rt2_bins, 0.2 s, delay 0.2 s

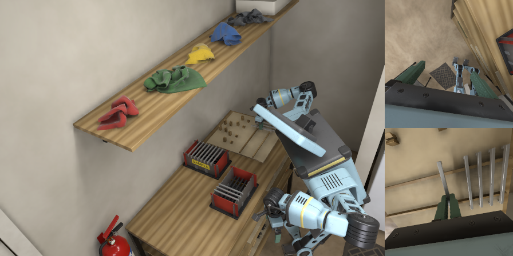R 137 -598 902, 0 0 -100, -66 -75 0, 7. L 364 318 1085, 0 0 -100, 0 -100 0, 110. Base. Camera 643 1025 2275, 0 -79 -62, -98 11 -14

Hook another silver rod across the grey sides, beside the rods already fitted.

0 150 156 137 128 128 128 255 128 128 128 128 128 128 0 128 128 128
